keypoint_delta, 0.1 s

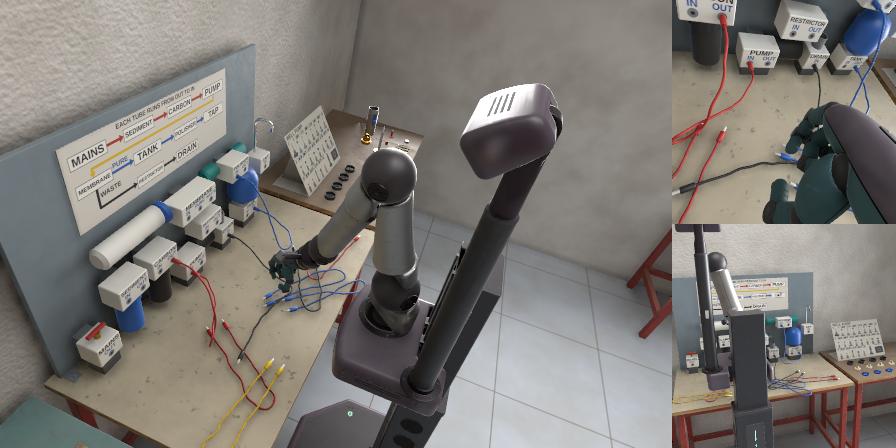R -38 909 851, -19 97 -17, -52 5 85, 16, tips 17 25 106, 17 69 107, 6 43 74, -10 40 66, -21 39 59. Base. Camera 1161, 9 62 78, 99 -14 0

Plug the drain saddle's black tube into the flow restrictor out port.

R485576459484490475470488476t500500500i499500500m500500500r500500500l500501500 B500500500
